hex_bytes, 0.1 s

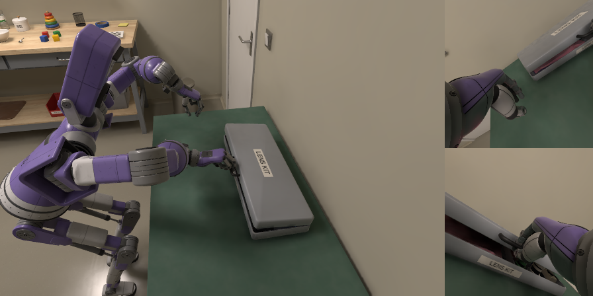R 34 728 756, 66 75 0, 75 -66 0, 0, tips 15 44 122, 23 51 124, 6 50 124, -10 43 56. L -132 672 1055, 0 100 -1, -99 0 -17, 17, tips 15 -31 124, 24 -63 125, 6 -63 125, -10 -40 66. Base. Camera 1613, 0 64 77, 100 0 0

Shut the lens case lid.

8007F280F800800800FFF800800800800800800800800800800800800800800800800800800D1E800800800800800800800800800800800800800800800
